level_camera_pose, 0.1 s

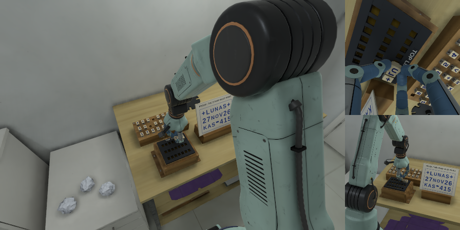R 8 592 437, -4 100 8, -41 -8 91, 12, tips 0 -30 146, 6 2 146, -6 2 146. Base. Camera 705, 0 73 69, 100 0 0
R502648359496600508459492591012t500500500i500500500m500500500 B500500500

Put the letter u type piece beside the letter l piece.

R502648359498600505459495591008t500508498i488494493m512494493
